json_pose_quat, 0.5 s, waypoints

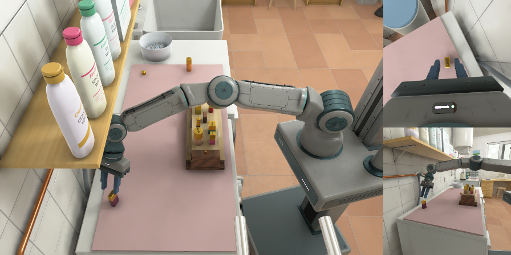R 826 -8 110, 26 34 -91, 79 -61 0, 36. Base. Camera 692 601 1038, -16 -65 -75, -97 25 -1
{"arm": {"position": [0.826, -0.008, 0.110], "rotation": [0.095, -0.876, -0.430, -0.196], "gripper": 0.036}, "base": [0.000, 0.000, 0.000]}

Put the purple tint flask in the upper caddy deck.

{"arm": {"position": [0.826, -0.009, 0.070]}}
